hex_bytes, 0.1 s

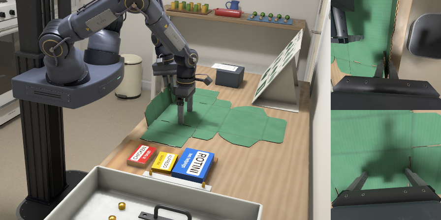R 112 629 1409, 6 100 -2, -33 0 -95, 110. L 55 593 1558, 21 98 -7, -93 22 31, 12. Base. Camera 644, 2 40 92, 100 -6 0

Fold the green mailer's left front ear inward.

800800800800800800000800800800800800800CC7800800800
